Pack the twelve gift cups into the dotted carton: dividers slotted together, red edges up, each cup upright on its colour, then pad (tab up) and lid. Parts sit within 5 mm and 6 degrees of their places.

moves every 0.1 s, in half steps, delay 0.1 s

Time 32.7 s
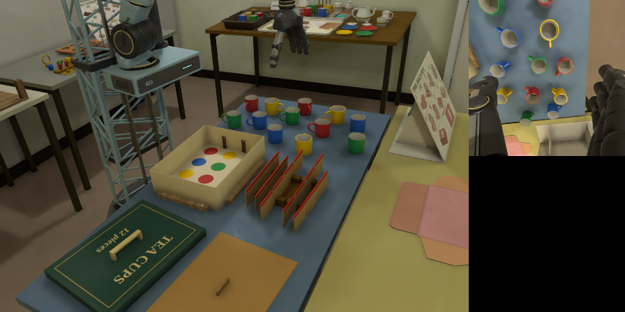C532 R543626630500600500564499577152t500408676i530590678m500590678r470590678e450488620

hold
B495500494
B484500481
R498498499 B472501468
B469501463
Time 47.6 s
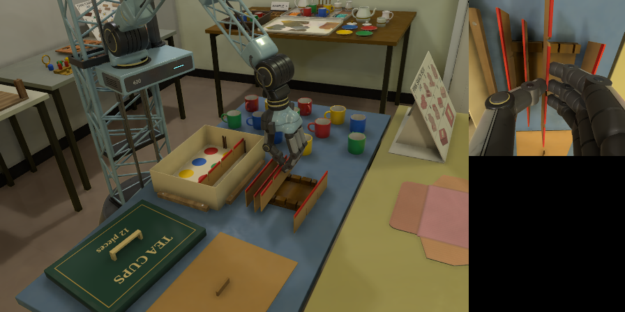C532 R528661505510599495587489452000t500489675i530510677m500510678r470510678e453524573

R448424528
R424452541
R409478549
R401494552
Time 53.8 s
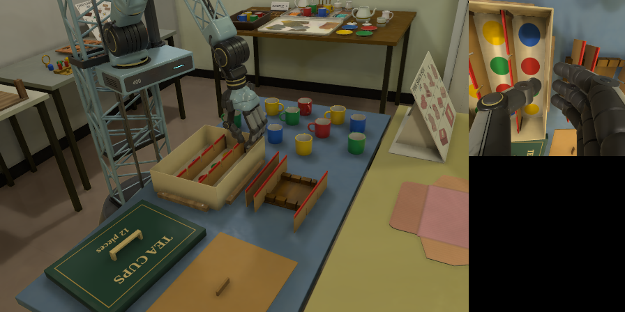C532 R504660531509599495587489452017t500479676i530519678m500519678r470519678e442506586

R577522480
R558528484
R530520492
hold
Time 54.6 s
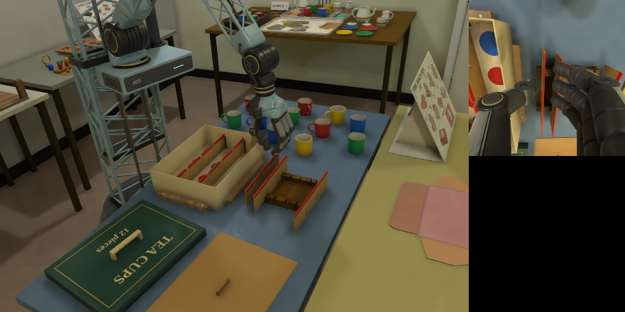C532 R520665527509599495587489452017t500479676i530519678m500519678r470519678e451514583

R478520460499500502500t500506498i500497499m500497499r500497499
R473528450t500502500i500498500m500498500r500498500
R475532455t500504499i500498500m500497500r500498500
R485534471t500499501i500500501m500500501r500500501
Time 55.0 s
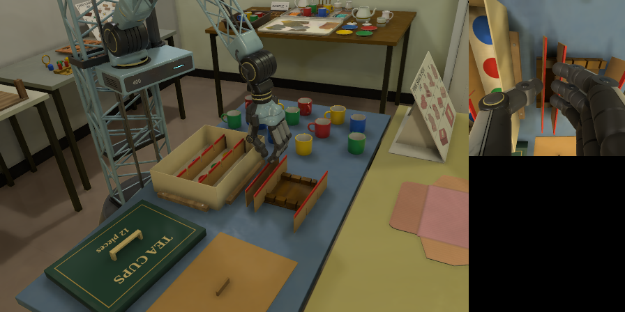C532 R516669519508600495587490452011t500482675i530517678m500516678r470517678e450518577

R493534489t500501500i500499500m500499500r500499500
R499522497t500506498i500497499m500496499r500496499
R498508499t500501501i500497500m500496500r500497500
R498502499t500503501i500496500m500495500r500496500
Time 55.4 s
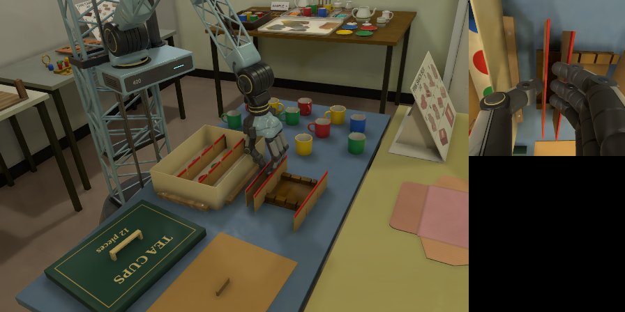C532 R514675516509600495587490452006t500485674i530515678m500514678r470515678e451522574

Ri500496500m500496500r500496500
Rt500504500i500496500m500495500r500495500
Rt500505500i500496500m500496500r500496500
Rt500499500i500496500m500500499r500496500
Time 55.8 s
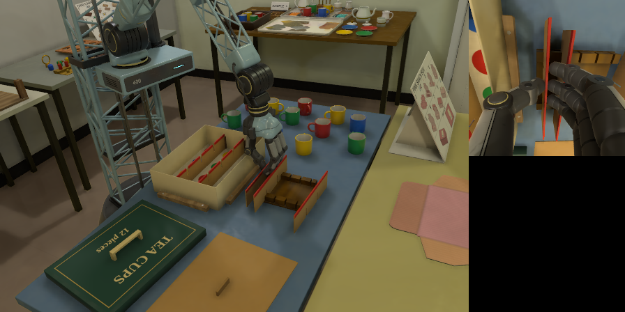C532 R514675516509599495587490452000t500486676i530511678m500510678r470510678e451522574

Rt500504498i500499499m500497498r500498499
Rt500511495i500496498m500494497r500496498
R500498500t500517492i500494497m500491497r500493497
R500480500t500517492i500493497r500493497
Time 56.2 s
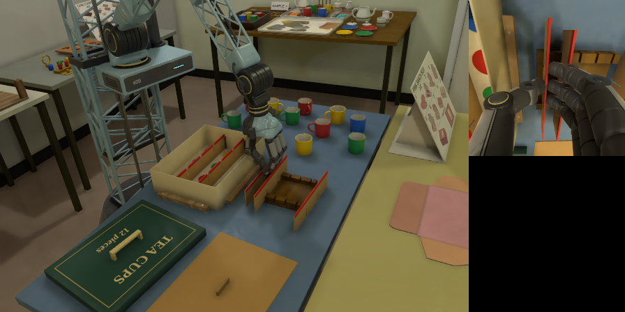C532 R514675516509600495587490452000t500487676i530509678m500509678r470509678e451521574

R500458500m500491497r500492497
R500434500
R497416501500496500500i500493497e476456532
R485412501500476500500
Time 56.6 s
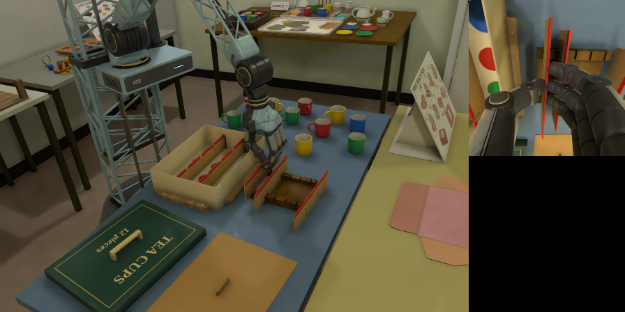C532 R514665516509599495587490452000t500488675i530509677m500509678r470509678e447514579

R467422503500452500500
R441446500502442501500
R420470504502438501500
R409488504502436501500
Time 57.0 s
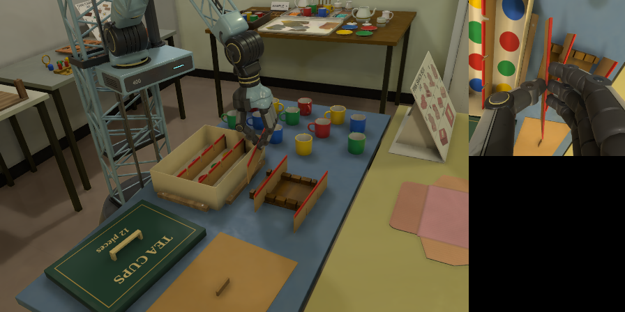C532 R505650516510599498598490485000t500488675i530509677m500509678r470509678e431505579

R407496506502438501500
R408500504502438501500
R407502506501438503500
R407500506501438503500
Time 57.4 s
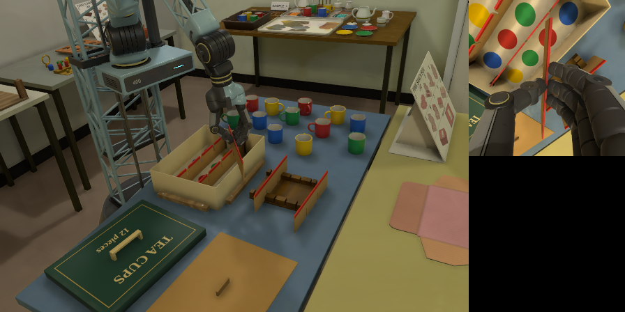C532 R485649518510599502594490532000t500488675i530509677m500509678r470509678e415502575

R409500506502438501500
R409502504502438501500
R409504504502438501500
R420508504502444501500
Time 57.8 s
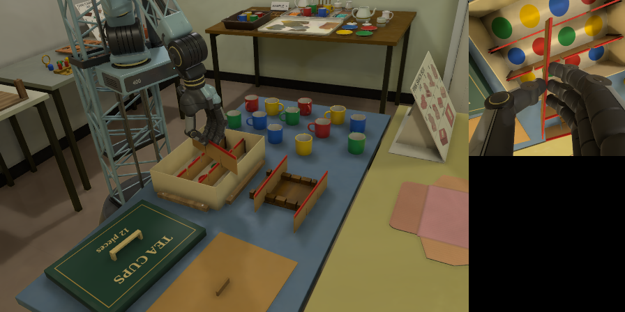C532 R465650519507600506570490571000t500488675i530509677m500509678r470508678e400500574

R435510505502454501500
R463508502500474500500
R487504500499490502500
hold
